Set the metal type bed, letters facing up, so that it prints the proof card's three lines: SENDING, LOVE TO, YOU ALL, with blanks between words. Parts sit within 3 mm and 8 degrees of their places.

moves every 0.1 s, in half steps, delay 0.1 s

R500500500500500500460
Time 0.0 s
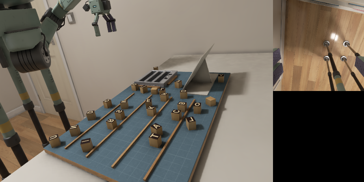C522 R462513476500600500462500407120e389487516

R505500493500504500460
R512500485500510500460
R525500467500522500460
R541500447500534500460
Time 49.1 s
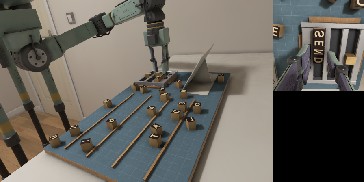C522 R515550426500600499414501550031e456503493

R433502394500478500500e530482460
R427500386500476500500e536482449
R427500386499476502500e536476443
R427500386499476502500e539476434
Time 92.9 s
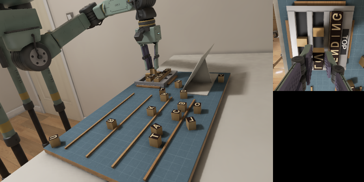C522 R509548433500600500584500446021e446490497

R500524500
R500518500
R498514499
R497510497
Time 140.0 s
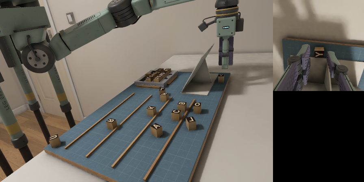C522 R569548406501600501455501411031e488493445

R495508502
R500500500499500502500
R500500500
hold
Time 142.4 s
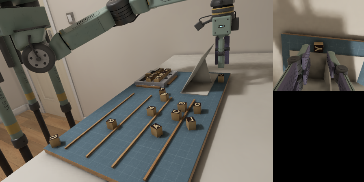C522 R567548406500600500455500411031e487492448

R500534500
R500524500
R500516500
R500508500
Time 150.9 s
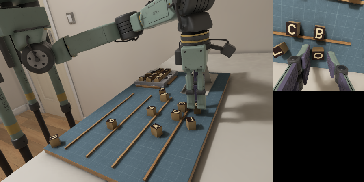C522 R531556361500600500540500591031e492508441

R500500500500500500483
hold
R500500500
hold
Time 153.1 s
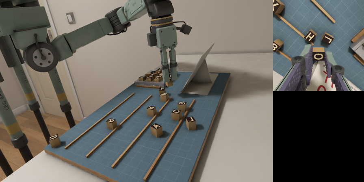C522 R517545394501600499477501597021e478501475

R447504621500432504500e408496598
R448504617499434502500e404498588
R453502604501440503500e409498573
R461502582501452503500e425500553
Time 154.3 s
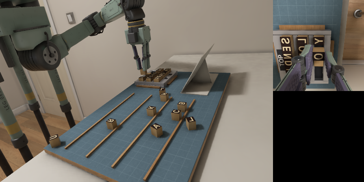C522 R499546433500600500416500554021e445501505

R500528500
R501524498
R500518500
R500514500
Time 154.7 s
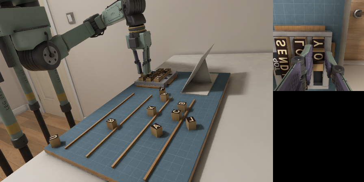C522 R499551434500600500415500553021e446503505

R499508497
hold
R499500497
hold
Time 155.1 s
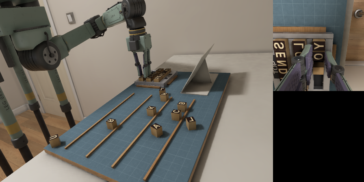C522 R499553433500600500415500553021e446504505

hold
hold
R500500500500500500510
R500500500500500500504
hold
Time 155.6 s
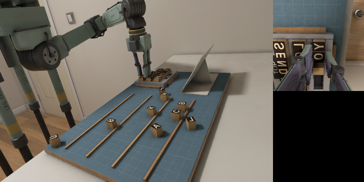C522 R499553433500600500415500553024e446504505

hold
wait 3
R500490500
R499480497500500500505e499484497
R493482491500496500500
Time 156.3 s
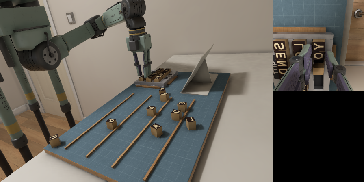C522 R499553433500600500415500553026e446504505

R484492479501492498500
R468500458500486500500
R455502437500480500500e521476482
R441502416500474500500e532464471
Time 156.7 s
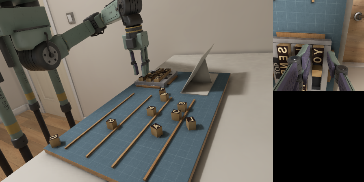C522 R495550428500600501412500548031e447501504

R429500403500470500500e542458460
R423502397498468499500e552458447
R421502392497466501500e561458433
R422502392497466501500e576482421
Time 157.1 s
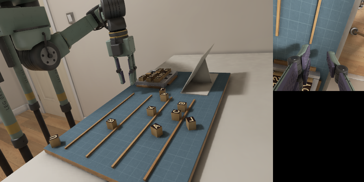C522 R481551409501600501404501529031e456492495

R424500395497466501500e587506409
R422502392497466501500e588506394
R422502392497466501500e584506377
R421502392497466501500e571496364
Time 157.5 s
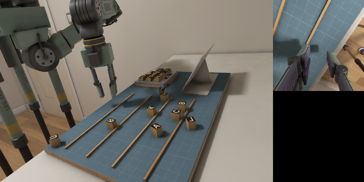C522 R465551387501600501400501505031e473489476

R422502392497466501500e560500354
R424502395497468501500e547506349
R426500396497468501500e535512347
R432502407498470499500e516498363
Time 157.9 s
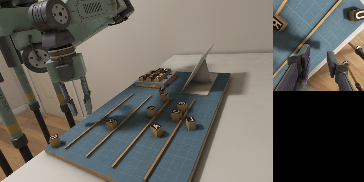C522 R449551364501600501402501481031e486489446

R447502425498476499500e505502393
R464500448497484501500e504514427
R478500468497490501500e504520455
R490500486e502512482
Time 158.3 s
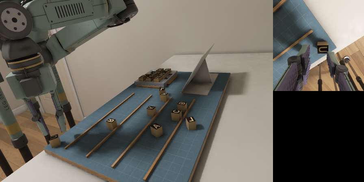C522 R437552348501600501407501464031e488490421

Re500506494
hold
hold
R504510501499498502500
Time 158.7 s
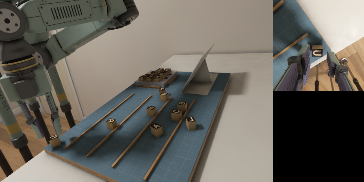C522 R435552346501600500408501462031e489491419

R506518502
R504522501
R500518500
hold
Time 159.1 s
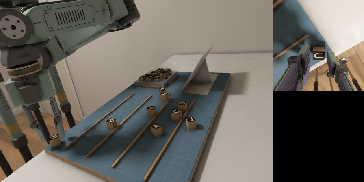C522 R436555346500600500408500461031e490493419

hold
hold
R500500500500500500483
hold
hold
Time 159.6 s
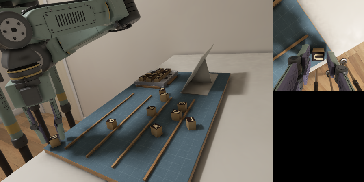C522 R436556346500600500408500461028e490494419

hold
hold
hold
hold
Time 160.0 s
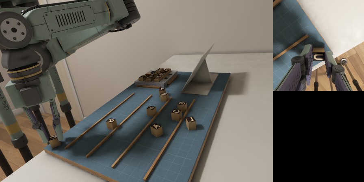C522 R436556346500600500408500461022e490494419

hold
hold
R502500501500500500490
hold
R500500500
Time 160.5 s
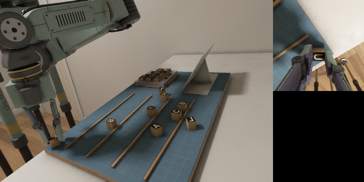C522 R436556347500600500408500461021e490494419

hold
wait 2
R500484500
R501466503
R507450511500494500500
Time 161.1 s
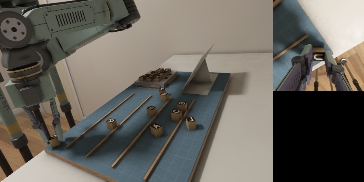C522 R436555346500600500408500461021e490494419

R517448523500484500500
R533466542500470500500e495480566
R549486565502454501500e494488598
R564498587502440501500e486494631
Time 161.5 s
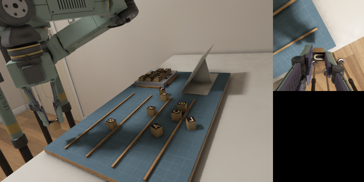C522 R438546350500600499411500454021e489489427

R573502602500432500500
R578502608502426501500
R579502610502424501500
R581502611503422499500e429506640
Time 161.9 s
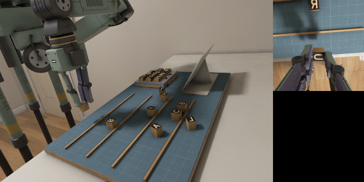C522 R454545372499600499446499416021e483490458

R581502611503424499500e419502628
R582500611503422499500e413504613
R582502611503424499500e413504596
R581502611503424499500
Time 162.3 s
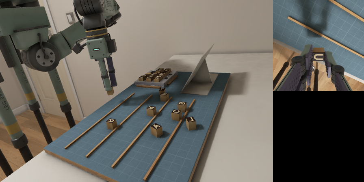C522 R471545395499600499499499400021e467492485

R581502609503424499500
R581502609501424498500
R578502606501426498500e440496535
R570500594503436499500e452490525
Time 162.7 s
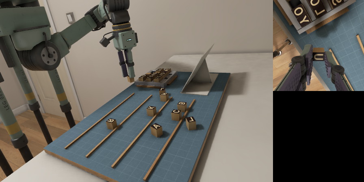C522 R488546419499600499553500415021e450494500

R559500577503446499500e469490514
R540502553503462499500e482494508
R526502533501478498500e490496503
R513500516501490498500
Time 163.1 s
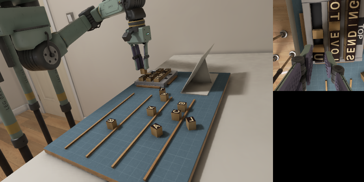C522 R500546435499600500582500442021e442493504

R505500504
hold
hold
R499514497
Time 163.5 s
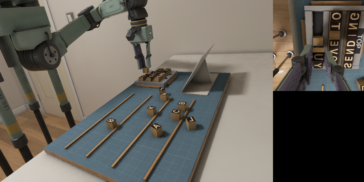C522 R502546437500600500584500446021e442493504

R496526499499498502500
R498528499
R500522500500500500500
R498518499
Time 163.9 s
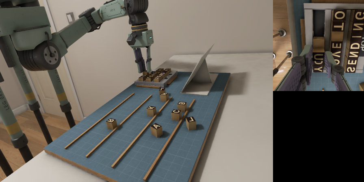C522 R501551437499600500585501447021e442495505

R499514497
R501508498
hold
hold
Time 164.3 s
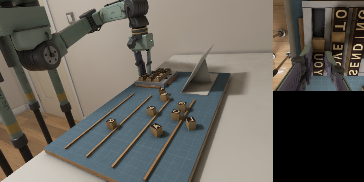C522 R501553437500600500584500446021e442496505

R498500499500500500510
R498500499500500500504
hold
hold
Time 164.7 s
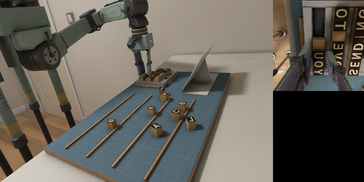C522 R501553437500600500584500446026e442496505

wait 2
R500490500
R501480498500500500505
R500482487
R502492473500502500500
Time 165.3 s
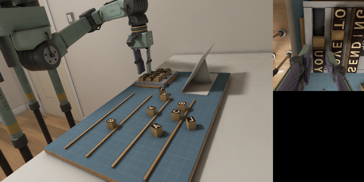C522 R501551436500600500584500446028e442495505

R500500447500506500500e534488478
R501502422500510500500e552484464
R500502396500512500500e573484446
R500502379500514500500e585488431
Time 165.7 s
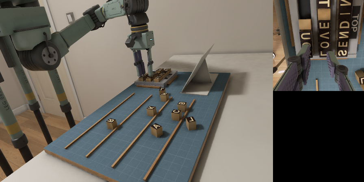C522 R501550426500600500582500443031e449493500

R500500372498514499500e585486420
R500500368498516499500
R499500370498516499500
R499502365498516499500
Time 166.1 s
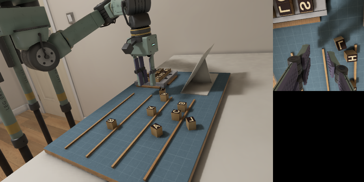C522 R501550396499600500575501433031e467490483

R501502370500514500500e564494391
R501500370498514499500e552492387
R500500368499514497500e546496381
R499502370499514497500e539506382
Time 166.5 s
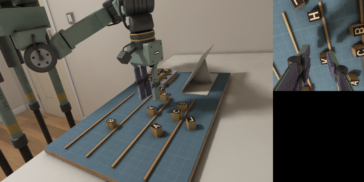C522 R501551368499600500567501426031e482489460

R500502389498514499500e527508397
R500502406498512499500e517508413
R501500439
R501500462498504499500
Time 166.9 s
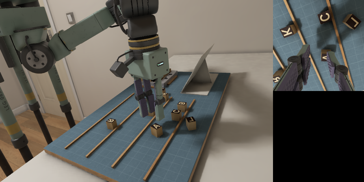C522 R501551346499600501560501420031e488490437

R502500484
hold
hold
hold
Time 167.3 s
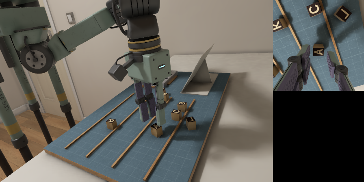C522 R501551343499600500559501419031e489491432

R502512501499500497500
R502522501
R501524503
R500518500
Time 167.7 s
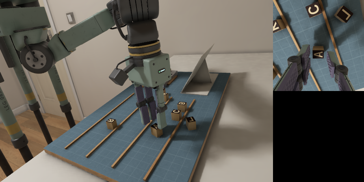C522 R501554343501600500559499419031e489492432

R500510500
hold
hold
R500500500500500500483
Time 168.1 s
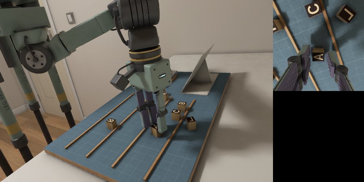C522 R501556343501600500559499419031e490493433

hold
hold
hold
hold
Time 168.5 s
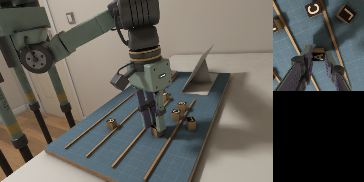C522 R501556343501600500559499419022e490494433

hold
hold
hold
R500482500
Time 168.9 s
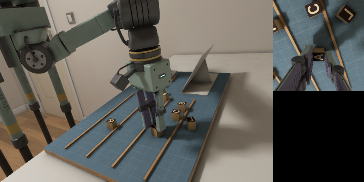C522 R501556343501600500559499419021e490494433

R501464503500502500500e493478502
R500450511500508500500
R501448526500520500500
R503464550500538500500
